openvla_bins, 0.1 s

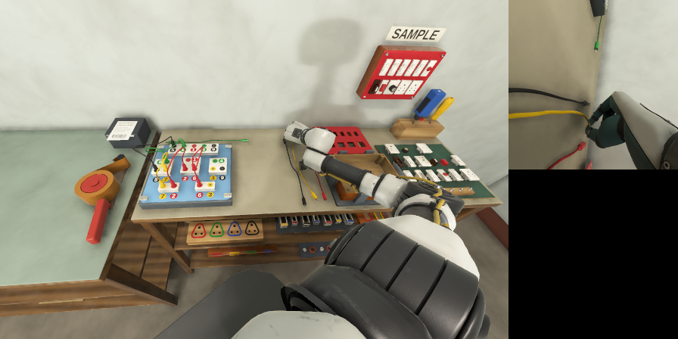R 179 -134 838, 31 -4 95, -86 -43 26, 0, tips 15 38 124, 16 55 125, 6 44 67, -10 41 60, -22 41 54. Base. Head -38 46. Camera 578, 5 -64 -77

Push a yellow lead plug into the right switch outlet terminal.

128 128 128 128 128 128 0 128 128 128 128 128 128 128 128 128 128 128 129 128 128 128 128 128 128 128 128
